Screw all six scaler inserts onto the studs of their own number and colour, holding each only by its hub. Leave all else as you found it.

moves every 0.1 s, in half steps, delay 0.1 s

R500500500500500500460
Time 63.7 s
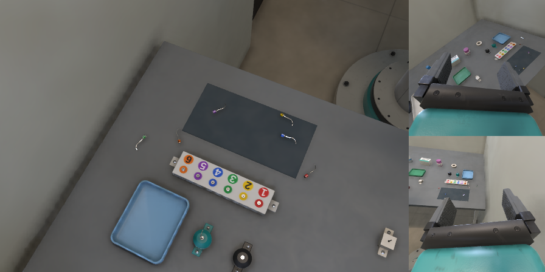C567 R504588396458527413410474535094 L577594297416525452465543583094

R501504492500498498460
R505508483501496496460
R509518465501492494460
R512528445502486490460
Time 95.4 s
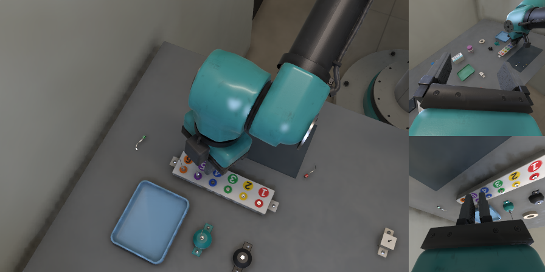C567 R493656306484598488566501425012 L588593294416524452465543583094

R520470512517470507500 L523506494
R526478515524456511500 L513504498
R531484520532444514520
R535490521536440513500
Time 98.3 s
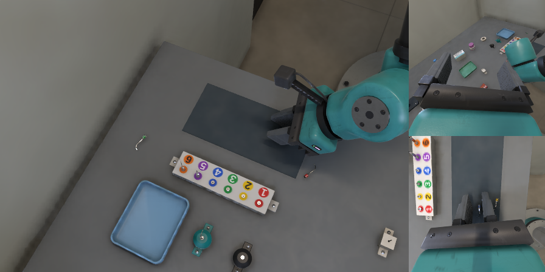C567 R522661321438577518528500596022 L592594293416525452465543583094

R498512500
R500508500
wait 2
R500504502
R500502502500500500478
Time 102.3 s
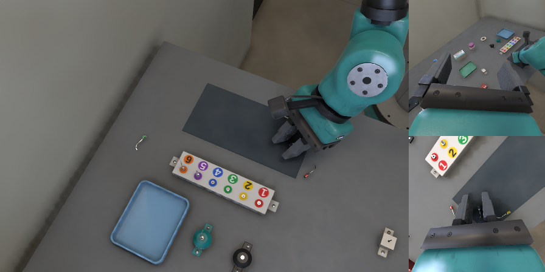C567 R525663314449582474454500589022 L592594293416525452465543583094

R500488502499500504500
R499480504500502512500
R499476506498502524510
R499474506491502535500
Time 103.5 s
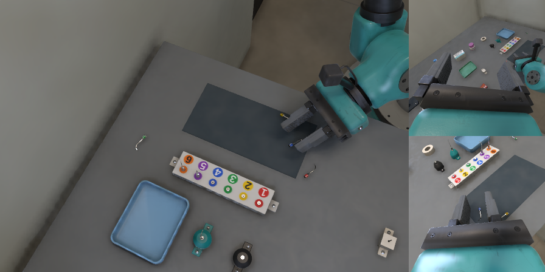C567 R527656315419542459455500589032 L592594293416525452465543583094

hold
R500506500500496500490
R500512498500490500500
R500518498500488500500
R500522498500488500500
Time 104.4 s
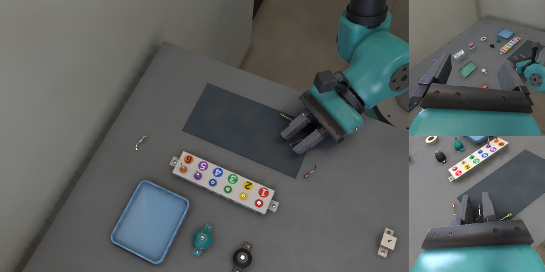C567 R527661314424542451446500584022 L592594293416525452465543583094

hold
hold
R500504502
R498502502500500500478
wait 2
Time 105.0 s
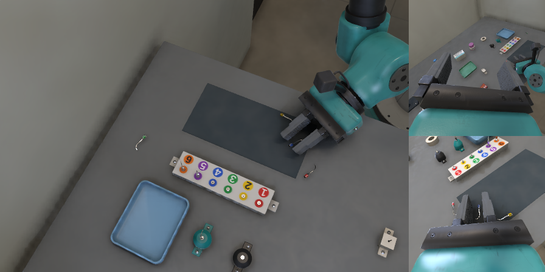C567 R527661314423541450446500584021 L592594293416525452465543583094

hold
hold
hold
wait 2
R500494500
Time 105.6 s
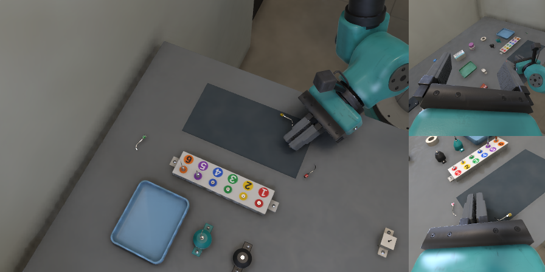C567 R527661314423541450446500584004 L592594293416525452465543583094

R498484500500500498500
R494472499499508496500
R488464500496518491500
R478460500491532484500
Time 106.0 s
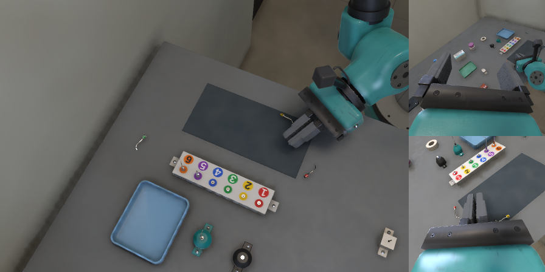C567 R526657314422543453449502586004 L592594293416525452465543583094

R468462498486546477500
R464468497479558472500
R465474500473566469500
R467480500469570468500
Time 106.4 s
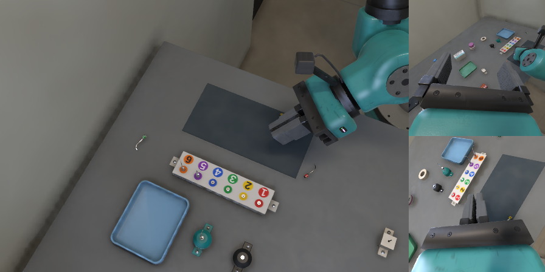C567 R519649314419553476486521597004 L592594293416525452465543583094

R468486498467568467500
R470490496463568467500
R472492495462566466500
R474498495462564466500
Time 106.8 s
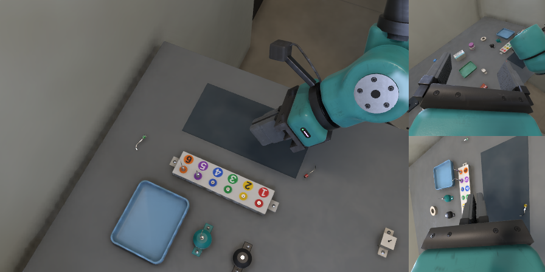C567 R512647314428570500541542581004 L592594293416525452465543583094

R476502496460562466500
R477504492457560468500
R478506490457560468500
R478508490456560463500
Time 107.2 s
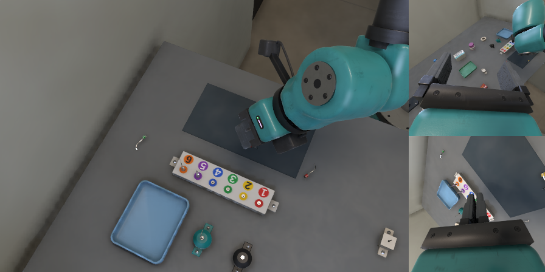C567 R507647313450586504581546537004 L592594293416525452465543583094

R478508490456558463500
R478512490456558463500
R478514486458554464500
R477516481463546467500
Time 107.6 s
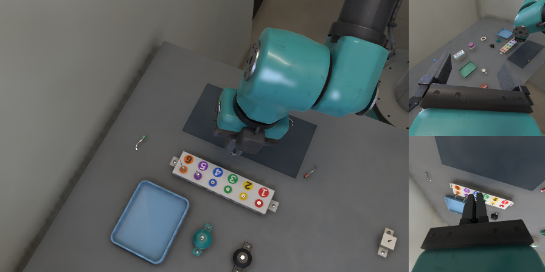C567 R502650310474596489596524484004 L592594293416525452465543583094

R480522476471538472500
R482526476481524482500
R484528479488514490500
R491524482
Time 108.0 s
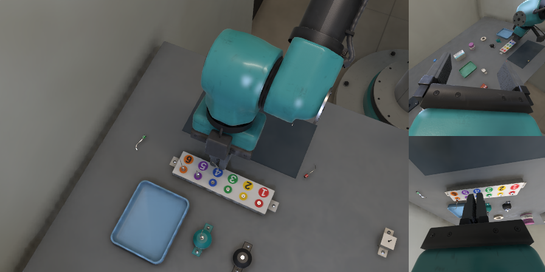C567 R498655305487596475591501458004 L592594293416525452465543583094

R494516489
R497510493
R498506498
R498504498
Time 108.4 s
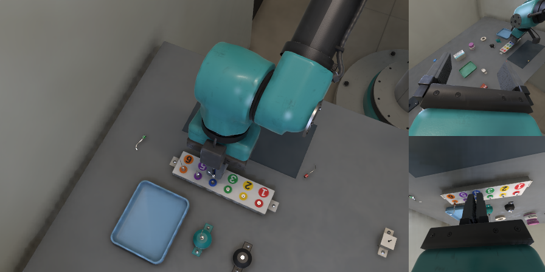C567 R497658303488596474590500457004 L592594293416525452465543583094

hold
hold
R500500500
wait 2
R498506498
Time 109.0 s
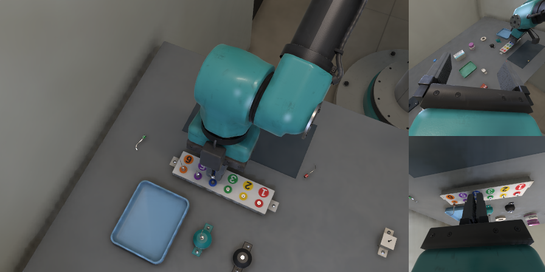C567 R496658303487596474590500457004 L592594293416525452465543583094

R497510495
R499512496500502500500
R500510500
R500508502502500498500
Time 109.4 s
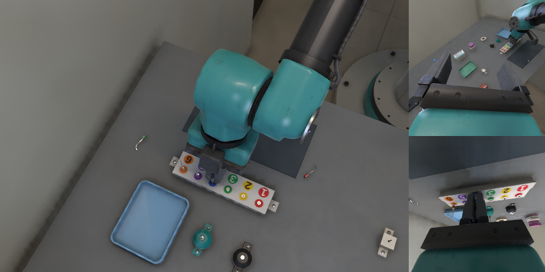C567 R496660302487596474590500456004 L592594293416525452465543583094

R500506502507500497500
R502506502509500496500
R500504502509500496500
R502504502507500497500
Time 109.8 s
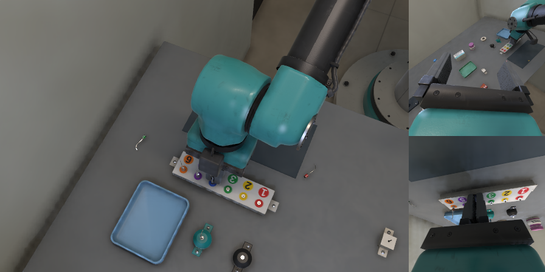C567 R496661302490597478590500456004 L592594293416525452465543583094

hold
hold
R501504504502500498507
hold
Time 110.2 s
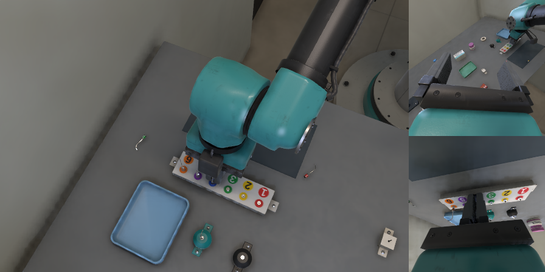C567 R496661302490597480590500456004 L592594293416525452465543583094

hold
R500504500500500500500
hold
hold
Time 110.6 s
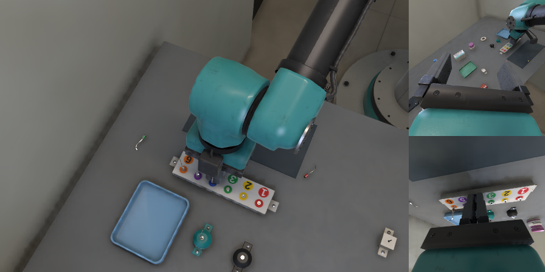C567 R496661302491598480590500456005 L592594293416525452465543583094

R502504498502516500490
R504504499502530498500
R505504497502536498500
R505504497500536498500
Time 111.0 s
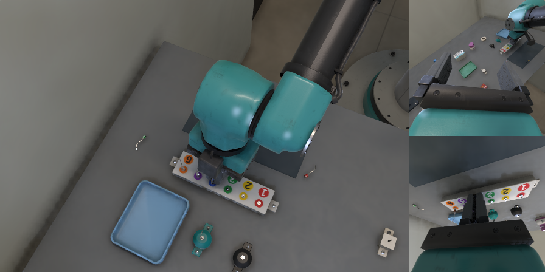C567 R497661302488598482583500444004 L592594293416525452465543583094

R505504495500538498500
R505504497500534498500
R503498496500522500500
R502494498
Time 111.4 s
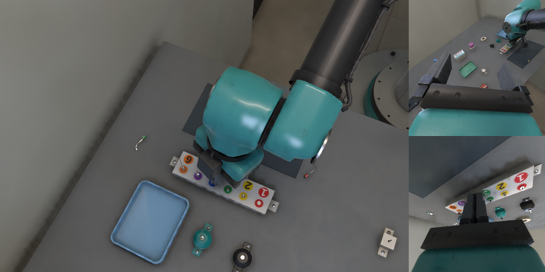C567 R498661301485598486565500424004 L592594293416525452465543583094

R500492500
hold
R500492500500500500500
hold
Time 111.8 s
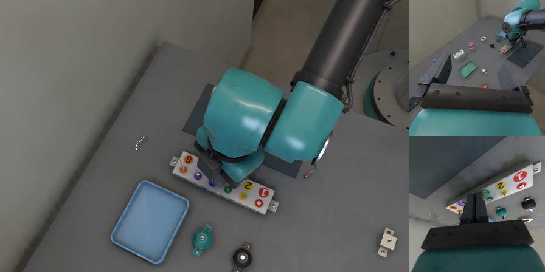C567 R498661301485598487564500423004 L592594293416525452465543583094

hold
R500492500500500500510
R500492500500500500508
hold
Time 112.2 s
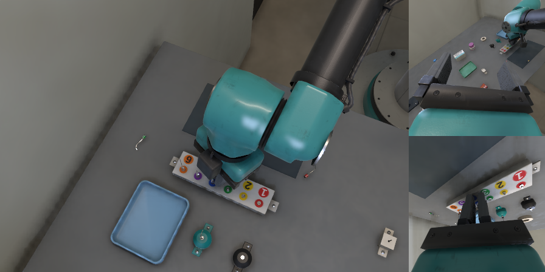C567 R498660301485598487564500423013 L592594293416525452465543583094

hold
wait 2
R502500500
R506498503
R507488505
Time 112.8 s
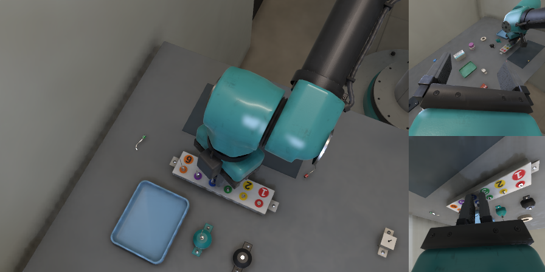C567 R498660301485598487564500423012 L592594293416525452465543583094

R507480507
R502466509498498502500
R492454511495498503500
R471440515491496504500
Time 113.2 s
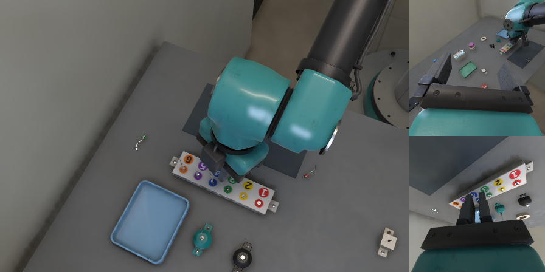C567 R499656303484598487565500424012 L592594293416525452465543583094

R452438519486492508500
R430446528481490513500
R413462532481488517520
R404488535481488517500
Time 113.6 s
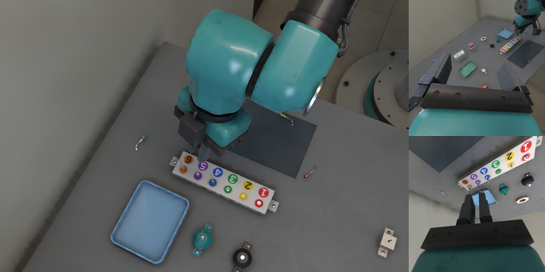C567 R489643307479595476569497427012 L592594293416525452465543583094

R406516533483490517500
R415542533486492518500
R429558530489494516500
R447562523492496513500
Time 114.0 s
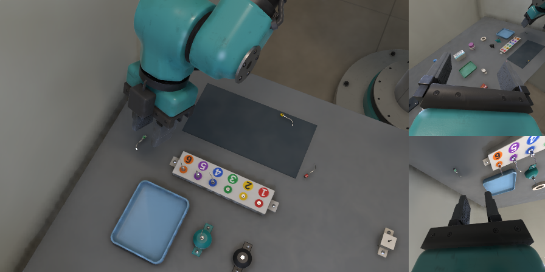C567 R469645315470588463575498433032 L592594293416525452465543583094

R467554514497498507500
R483536505
R493522503500500502500
hold
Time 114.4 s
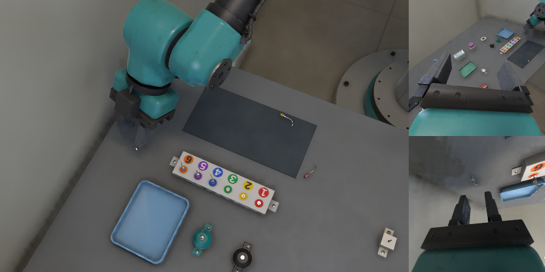C567 R461657318465584459576500435032 L592594293416525452465543583094

R500504500
hold
hold
R500506500500500500490
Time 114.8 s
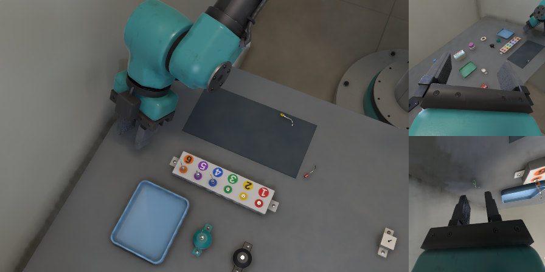C567 R460658319465584459576500435032 L592594293416525452465543583094

R500512500
R500520500
R500522500498502500500
R500520500
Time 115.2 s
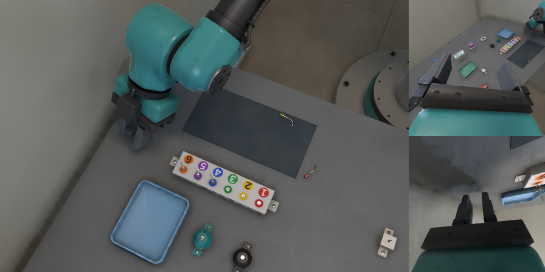C567 R461660319465584459576500435022 L592594293416525452465543583094

R500512498
R500510498
R500508500
hold
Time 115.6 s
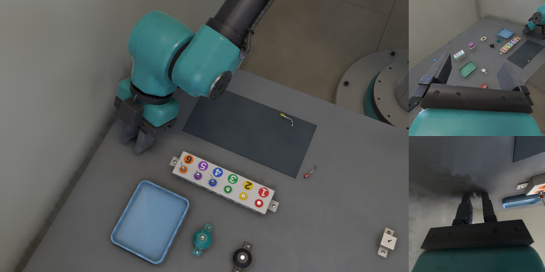C567 R460664318465584459575499434022 L592594293416525452465543583094

hold
R502504500
R502502500502500500478
hold
R500502500500500500500
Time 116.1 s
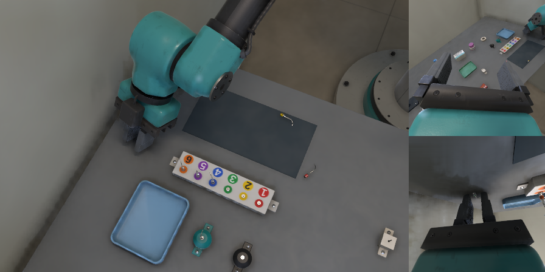C567 R461664318464584459576500434014 L592594293416525452465543583094

hold
hold
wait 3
R500496500
R502490500
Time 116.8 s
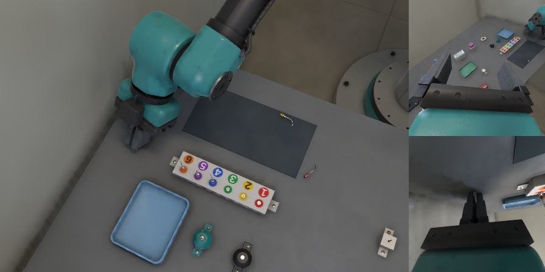C567 R461664319464584459575500434004 L592594293416525452465543583094

R508480500501508494500
R519476497502518488500
R535478498506532479500
R551484501509546471500
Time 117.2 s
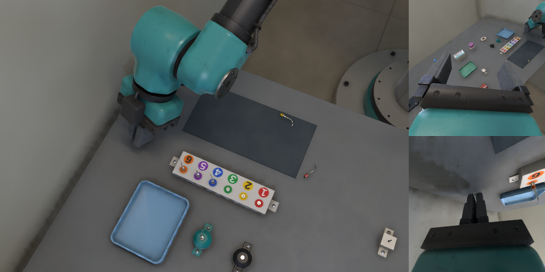C567 R464659318466587463568496427004 L592594293416525452465543583094

R561488501511558472500
R564492504515566474500
R566496504518570481500
R564496504518572489500
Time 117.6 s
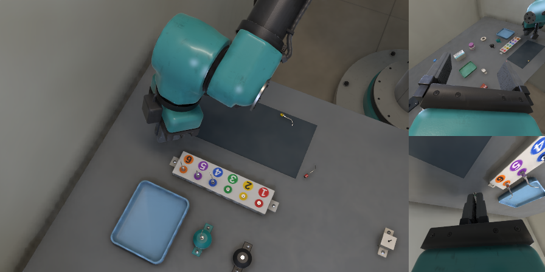C567 R477657319473595486528494404004 L592594293416525452465543583094

R562498504519572497500
R564500504520574504500
R562502504521572510500
R560502503519572518500
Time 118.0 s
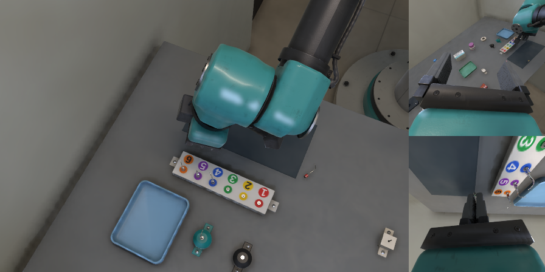C567 R491656320473595514473507404004 L592594293416525452465543583094

R558502503518568526500
R557504502516564532500
R548508503515556531500
R540514503511544528500
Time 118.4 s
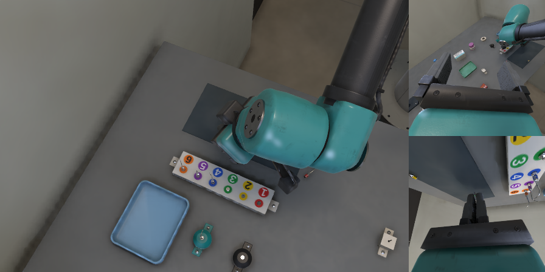C567 R503657320469586541429507430004 L592594293416525452465543583094

R526518501508528522500
R514522501504514511500
R504522501501506504500
R502516500
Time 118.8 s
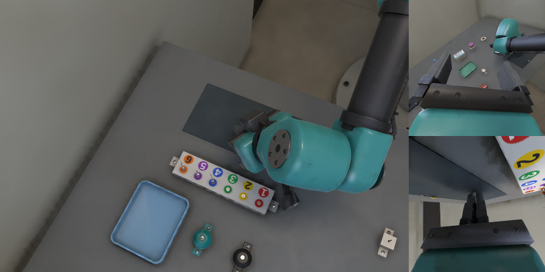C567 R508661320466579551417500445004 L592594293416525452465543583094

R500512500
R500506500
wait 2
R498502500
R498500500500500500518
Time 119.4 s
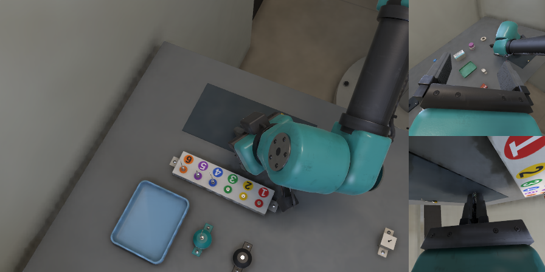C567 R508663320466579551416500445004 L592594293416525452465543583094

hold
hold
R500500500
hold
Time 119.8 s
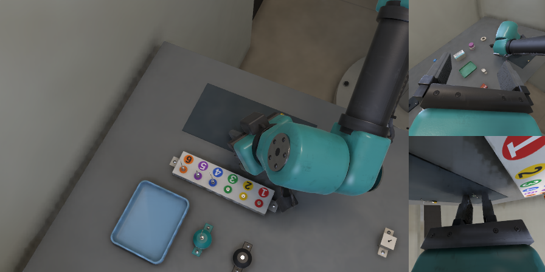C567 R508663320466579552416500445022 L592594293416525452465543583094

hold
R500494500498500498500
R500488500497500495500
R502486500492502486500
R504486503484502475510
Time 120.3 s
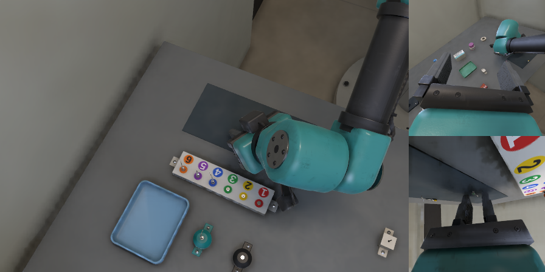C567 R508661320467580551416501445022 L592594293416525452465543583094

R504486503472502462500
R506486499462502452500
R509488496453500446500
R509488494447498445500
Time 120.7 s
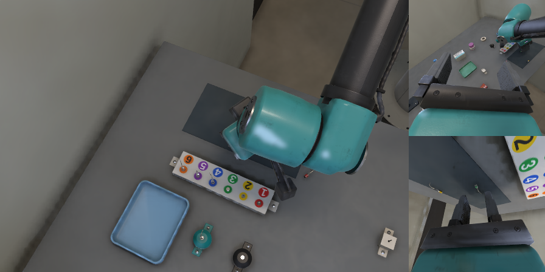C567 R509659321491594534417512445032 L592594293416525452465543583094

R508492491443498447500
R508494491438500450500
R507494493435502453500
R505494493433506457500
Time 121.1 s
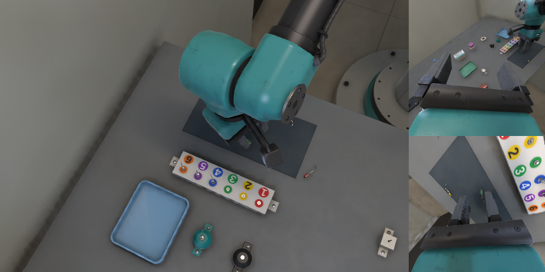C567 R511657319529595492424518437032 L592594293416525452465543583094

R504496491432510459500
R501498492432514463500
R499498496438518470500
R492498499449522476500
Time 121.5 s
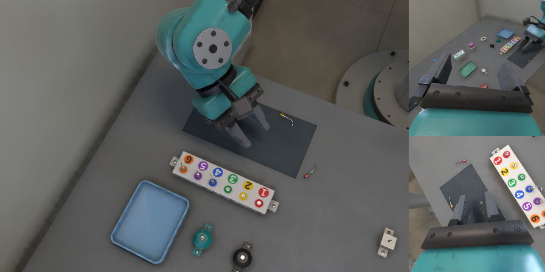C567 R512656317552568447424507435032 L592594293416525452465543583094

R494500499466518484500
R496502499479512490500
R498500500489506496500
hold
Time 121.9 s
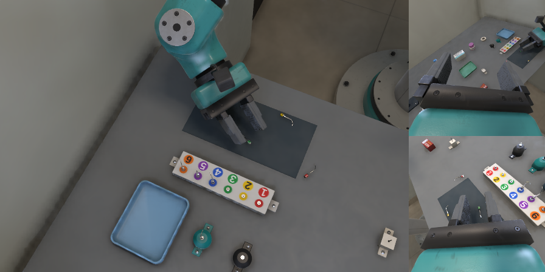C567 R511655316550543425417500445032 L592594293416525452465543583094

hold
hold
R502508498500496498490
R502514498500492498500
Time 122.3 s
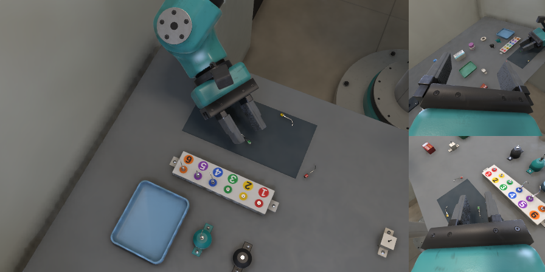C567 R511656316550542424416500445032 L592594293416525452465543583094

R502520498500490500500
R502522498500490502500
R502522498500492500500
R500514498
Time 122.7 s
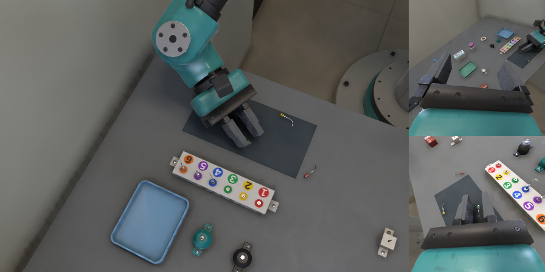C567 R512660316555542428421500439022 L592594293416525452465543583094

R500510500
R500506500
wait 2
R502504500
R502502502500500500478
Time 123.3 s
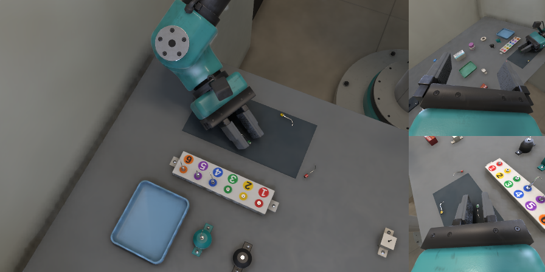C567 R512661316556541428421500438022 L592594293416525452465543583094

hold
R502502500
hold
hold
